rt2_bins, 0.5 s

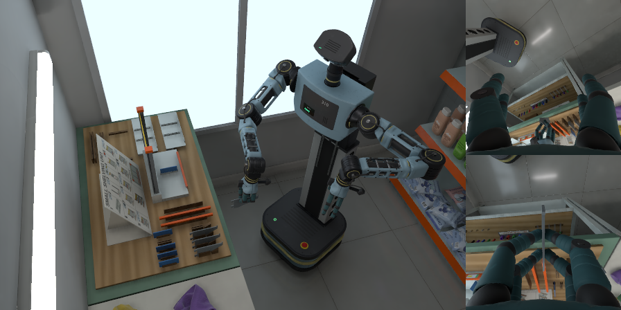R 549 8 117, 13 -8 -99, 50 87 -1, 0, tips 18 -7 130, 19 6 130, -19 6 131, -19 -7 131. L 362 312 246, 6 -12 -99, 87 49 0, 112, tips 19 66 131, 19 -66 131, -19 -66 131, -19 66 131. Base. Camera 1366 802 1611, -46 -50 -73, -75 66 2

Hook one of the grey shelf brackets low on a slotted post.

0 126 128 129 128 128 128 255 128 128 128 128 128 128 128 128 128 128 128 128 126 129 128 128 128 128 0 128 128 128 128 128 128 128 128 128 128 128 128 113 136 93
